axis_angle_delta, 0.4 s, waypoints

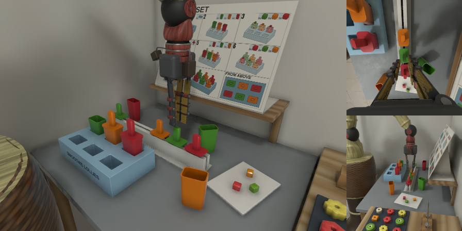R 524 -138 141, 0 -1 -100, 99 -10 0, 24. Camera 74 -431 394, 75 51 -42, 57 -82 1

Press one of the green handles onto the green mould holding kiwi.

position: 0.0 -0.1 -5.8; rotation: -0.48 0.87 0.07 0.1
